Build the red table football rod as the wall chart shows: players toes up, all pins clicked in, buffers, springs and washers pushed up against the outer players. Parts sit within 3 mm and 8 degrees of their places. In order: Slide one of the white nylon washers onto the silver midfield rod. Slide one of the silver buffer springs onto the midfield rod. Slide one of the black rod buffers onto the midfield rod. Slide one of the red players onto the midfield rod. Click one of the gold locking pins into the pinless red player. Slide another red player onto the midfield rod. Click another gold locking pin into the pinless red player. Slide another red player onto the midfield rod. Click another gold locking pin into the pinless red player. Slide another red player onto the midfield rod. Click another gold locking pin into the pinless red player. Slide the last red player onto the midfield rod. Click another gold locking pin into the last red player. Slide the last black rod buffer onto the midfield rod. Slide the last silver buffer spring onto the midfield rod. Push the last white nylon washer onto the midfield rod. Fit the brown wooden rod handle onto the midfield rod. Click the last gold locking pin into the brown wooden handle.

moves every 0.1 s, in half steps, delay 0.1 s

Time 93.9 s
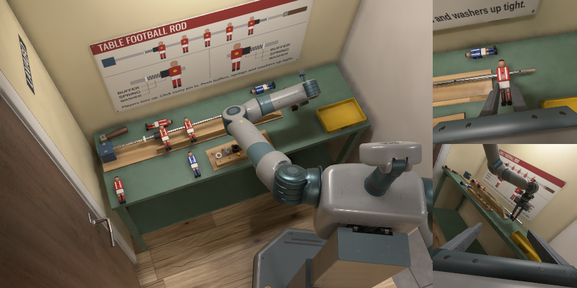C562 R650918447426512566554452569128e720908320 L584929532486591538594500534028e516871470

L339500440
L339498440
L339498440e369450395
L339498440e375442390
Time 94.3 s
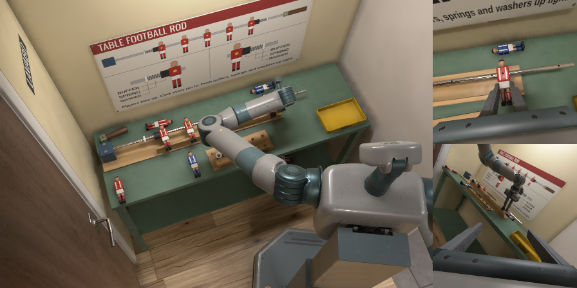C562 R649918447426512566554452569128e720908320 L555929522486592538594500534027e488865452

L339498440e382434384
L339498440e394432381
L341498440e404426379
L345498442e416420382
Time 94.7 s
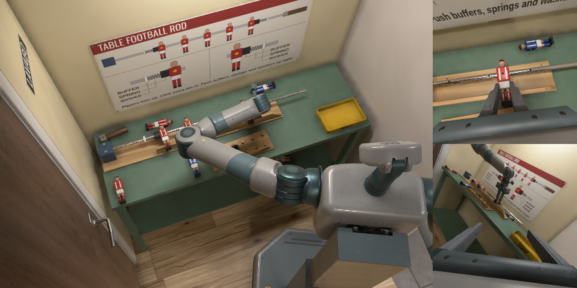C562 R649918447426512566554452569128e720908320 L532929513486592538594500534027e474857438

L358500449
L378500454
L406500465
L431500475
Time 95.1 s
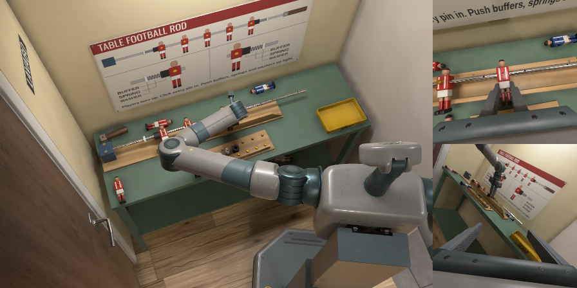C562 R649918447426512566554452569128e720908320 L507929504486592537594500534027e461843418

L453500482
L467498486
L480498491
hold
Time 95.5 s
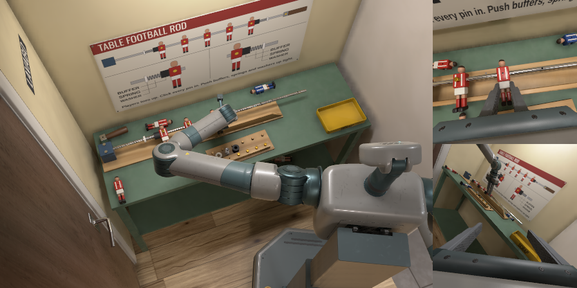C562 R649918447426512566554452569128e720908320 L499929502486592538594500534027e459840414

hold
hold
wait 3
L504500500
hold
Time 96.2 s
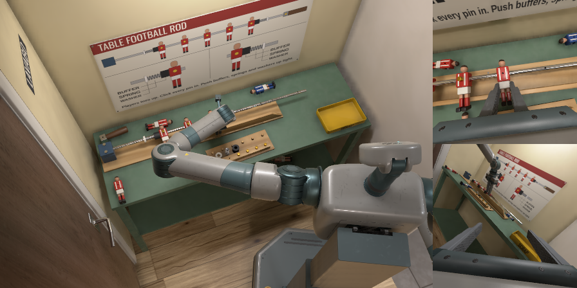C562 R649918447426512566554452569128e720908320 L498929501486592537594500534027e458839413

hold
hold
hold
L500500498500500500515
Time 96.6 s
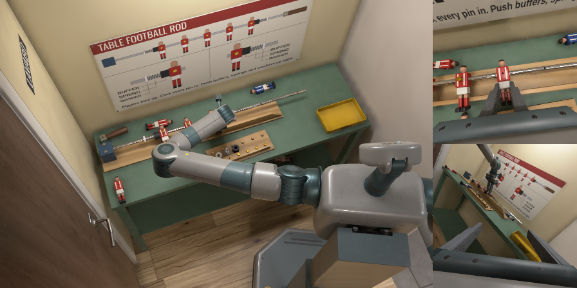C562 R649918447426512566554452569128e720908320 L498929501486592537594500534027e459839413

hold
hold
hold
L502484498
L502456498
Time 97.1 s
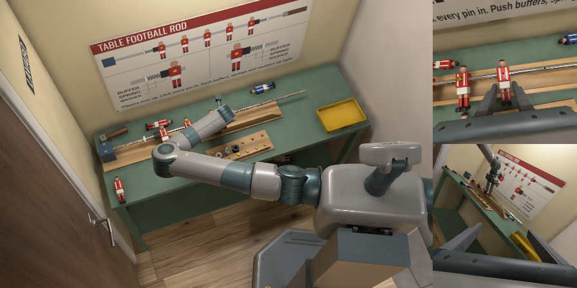C562 R649918447426512566554452569128e720908320 L498929501486592537594500534042e458839413

L515428481494500498500
L538414452484500493500
L564422417472500491500
L586448390467502488500
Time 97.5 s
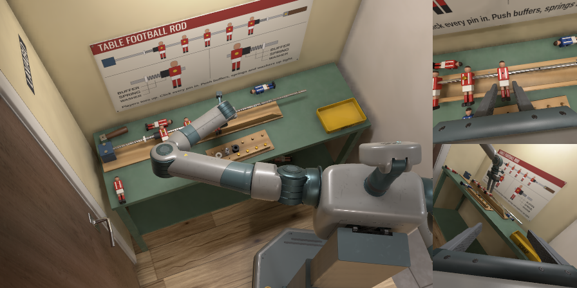C562 R649918447426512566554452569128e720908320 L500920499487593535594500534042e458836411

L598482375463502486480
L603516367461502486500
L594548379461500486500
L575578402465500488500
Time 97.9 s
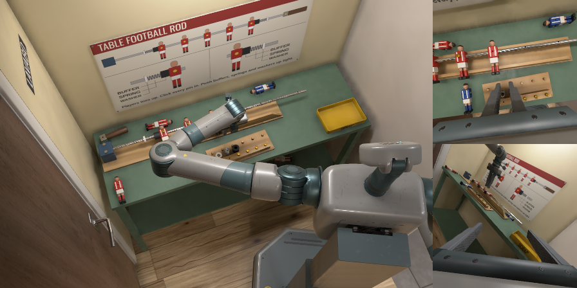C562 R649918447426512566554452569128e720908320 L514915481494598518594500534022e458835412

L551592432472500491500
L530590461
L513568481
L504542490
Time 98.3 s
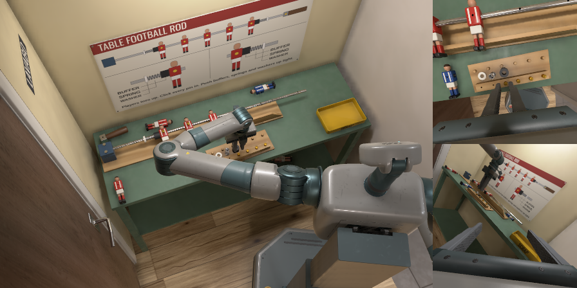C562 R649918447426512566554452569128e720908320 L524927468499600501594500534022e460842416

L502518496
hold
hold
hold
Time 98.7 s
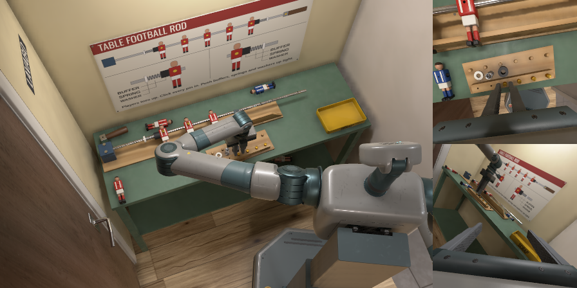C562 R649918447426512566554452569128e720908320 L525933467500600500594500534022e460844417

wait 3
L500510498
L500520498
L500528498
L502530498e504508506
L500522498e504504506
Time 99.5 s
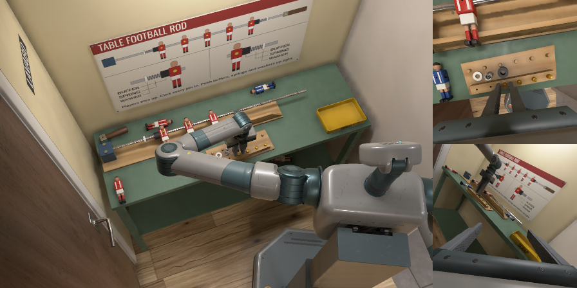C562 R649918447426512566554452569128e720908320 L525935467500600500594500534022e461845417

hold
L500504500
hold
hold
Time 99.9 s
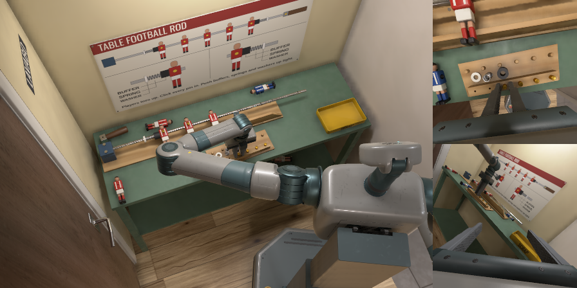C562 R649918447426512566554452569128e720908320 L525938467500600500594500534022e461845417

L500500500500500500478
hold
hold
hold
L502496498
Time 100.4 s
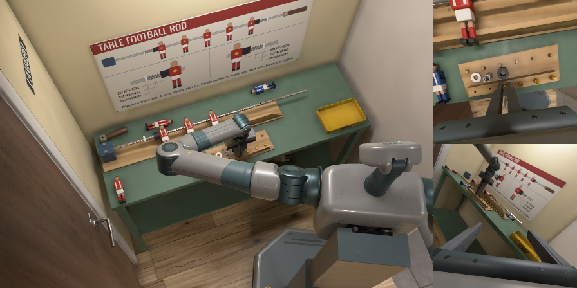C562 R649918447426512566554452569128e720908320 L525938468500600500594500534012e461845417

L502480498
L500460500
L489444513
L476438531
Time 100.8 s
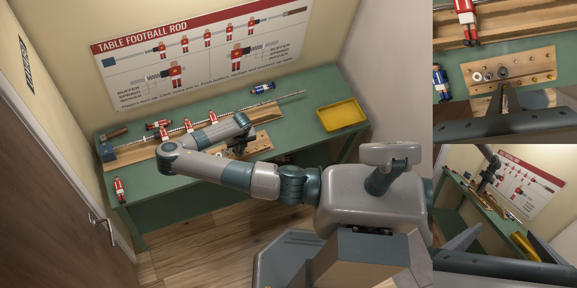C562 R649918447426512566554452569128e720908320 L524933468500600500594500534012e460843417

L457438562
L440442587
L427446608
L420450616
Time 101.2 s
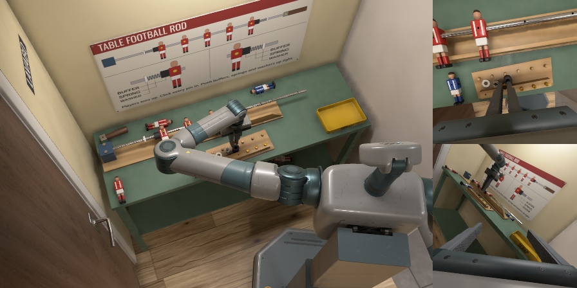C562 R649918447426512566554452569128e720908320 L517924478500600500594500534012e460841417

L418452618
L418454618
L420462612
L429474601e522504549
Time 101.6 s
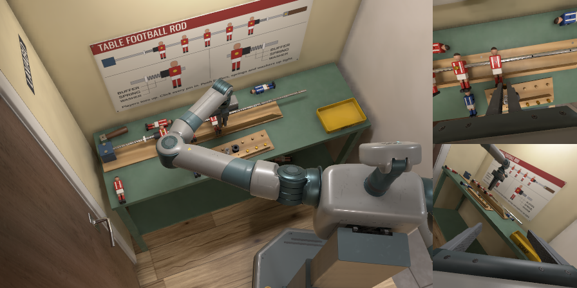C562 R649918447426512566554452569128e720908320 L504917497501600500594500534012e462841423

L446498573
L466518546
L485522521
L494516508
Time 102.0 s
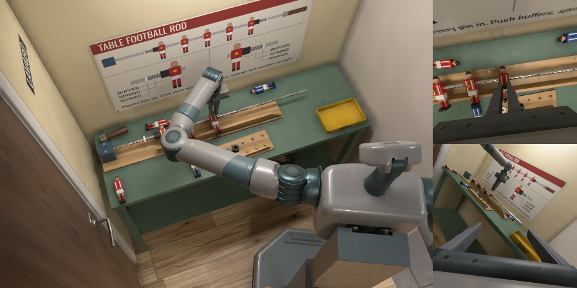C562 R649918447426512566554452569128e720908320 L496916509501600500594500534012e465842430

hold
hold
hold
hold
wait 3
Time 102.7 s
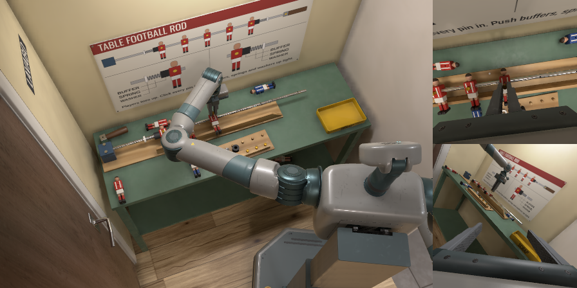C562 R649918447426512566554452569128e720908320 L495918509500600500594500534012e466843430

L502508500
L502516500
L500518498
L498516498
hold
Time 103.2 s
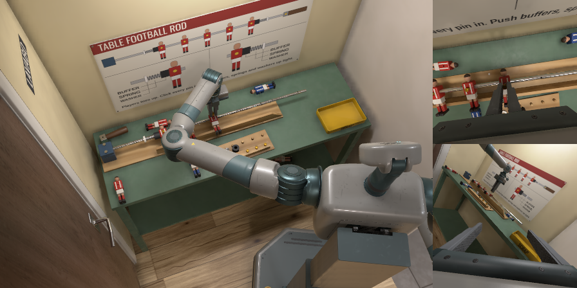C562 R649918447426512566554452569128e720908320 L495920509500600500594500534012e466844430

L500506498
L502508498
L502514498
L502520498
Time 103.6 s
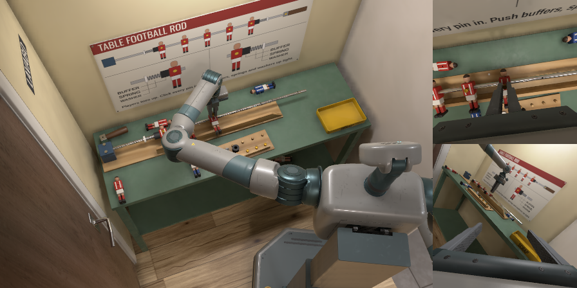C562 R649918447426512566554452569128e720908320 L495922509500600500594500534012e466844430

L500524498
L500526498
L500526498
L502522498
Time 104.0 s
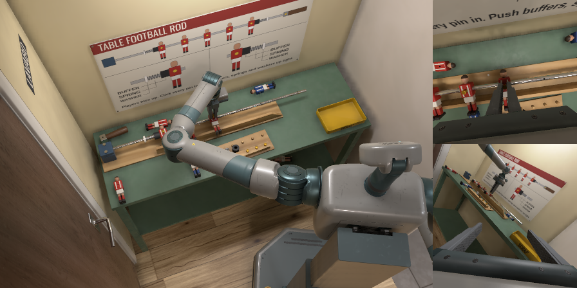C562 R650918447426512566554452569128e720908320 L495924509500600501594500534012e466845430

hold
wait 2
L500506498
L500500498498500500510
hold
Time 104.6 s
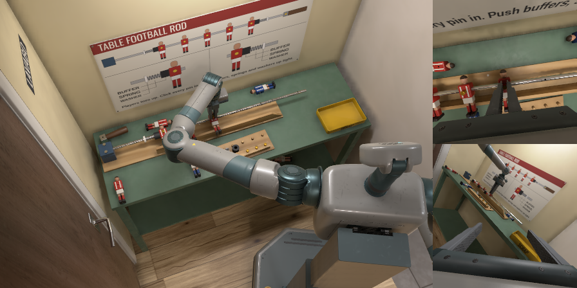C562 R649918447426512566554452569128e720908320 L495925509500600501594500534012e466845431

hold
hold
L502492498
L500468498
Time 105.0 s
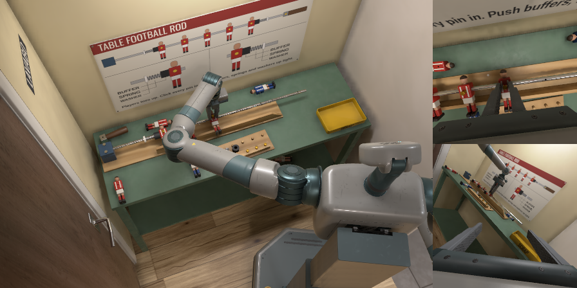C562 R649918447426512566554452569128e720908320 L495925509500600500594500534022e467846431

L494438496
L469410488
L437400475
L398416461500502500500
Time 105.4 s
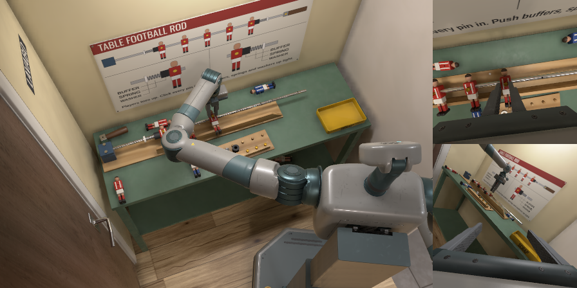C562 R649918447426512566554452569128e720908320 L494918509500600500594500534022e465843430

L372442452500508500500
L362470451500534500500
L366488457500562500500
L371496472500584500500
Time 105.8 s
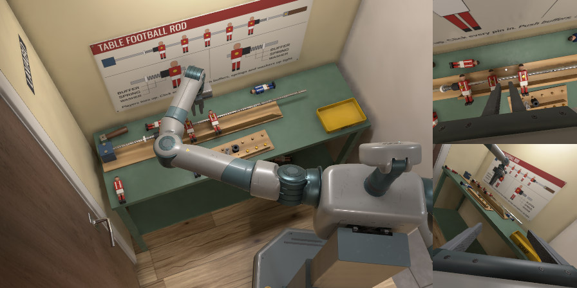C562 R649918447426512566554452569128e720908320 L473907502500600500597500525022e459834417

L377498484500596500500
L376504498500600502500
L377510510500602502500
L381526518502602502500e512512539
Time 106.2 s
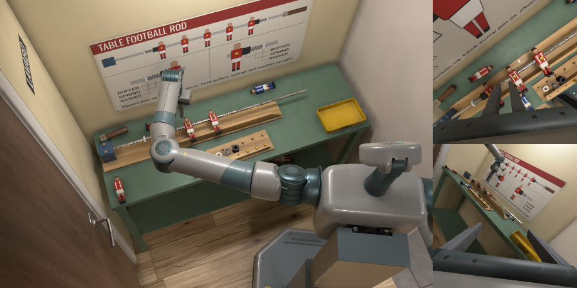C562 R649918447426512566554452569128e720908320 L455906499501600500598499480022e458833415

L389542526502600502500
L400564529502602502500
L416584532502602504500
L436600529502594504500
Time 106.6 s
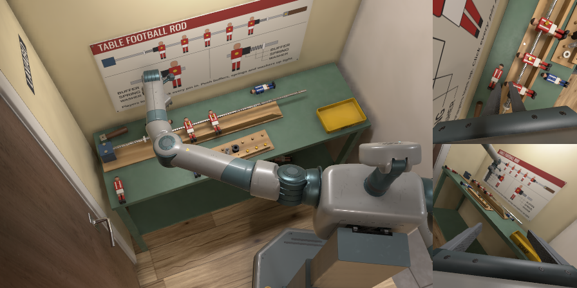C562 R649918447426512566554452569128e720908320 L437912503502600500573499431022e461836423

L457610524502582504516
L475604515502558504500
L488590507
L496560502
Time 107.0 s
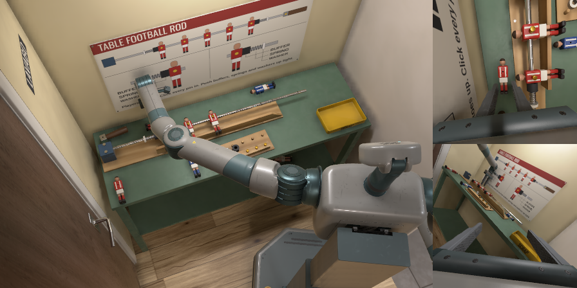C562 R649918447426512566554452569128e720908320 L428928507501600500534500406038e468845434

hold
L500512500500502502500
L500502500
hold
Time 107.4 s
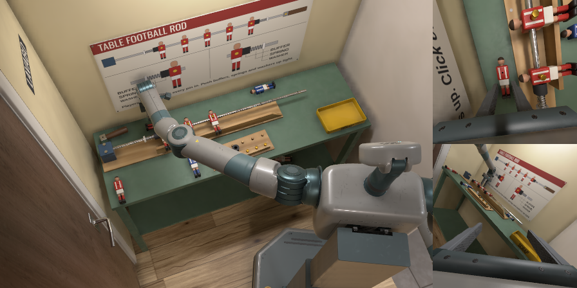C562 R649918447426512566554452569128e720908320 L428936507500600500528500404038e470849437

hold
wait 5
L504510500
L504520500
L504532500
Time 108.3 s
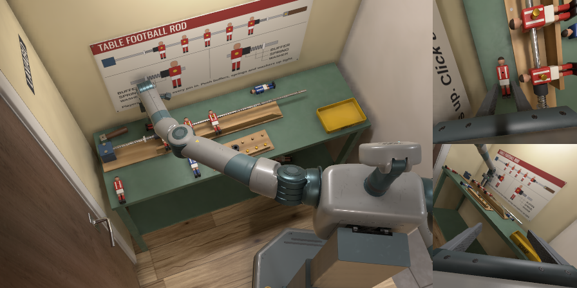C562 R649918447426512566554452569128e720908320 L428937508500600501528501404038e471850437

L504536500
L502538500
L504536498
L502524498
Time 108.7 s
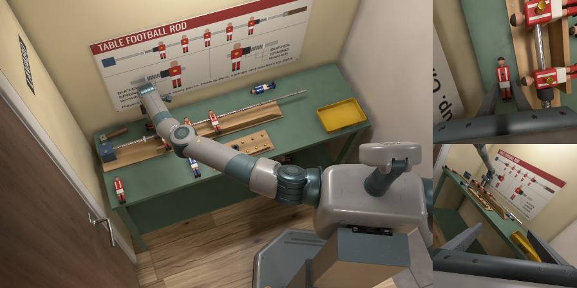C562 R649918447426512566554452569128e720908320 L428941508500600501528501404038e472852438

L504514498498500500462
L502506498498500500500
hold
hold
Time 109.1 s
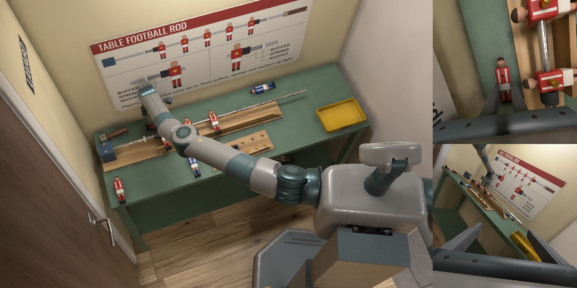C562 R649918447426512566554452569128e720908320 L428944508500600501528501404027e474853440

L502498498
L502476498
L504444498
L508398498498496500500
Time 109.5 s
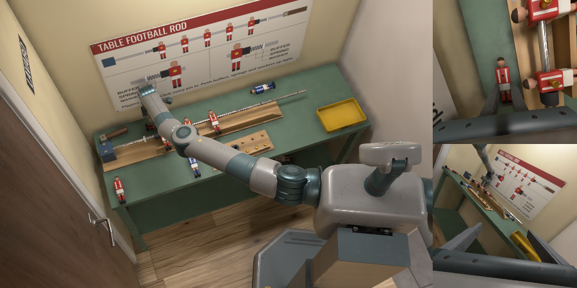C562 R649918447426512566554452569128e720908320 L428944508500600501528501404027e474853439

L516360497498492500500
L536344498500484498500e454426450
L554346497500478498500e459426448
Re492502498 L584364496500472498500
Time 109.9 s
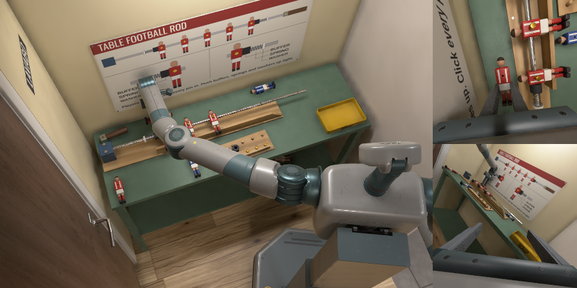C562 R649918447426512566554452569128e720908320 L430926508499600500532500405027e467844433

L614388498498466498500
L640426501498462498500
L658456504498460498500
L666480504498460498500
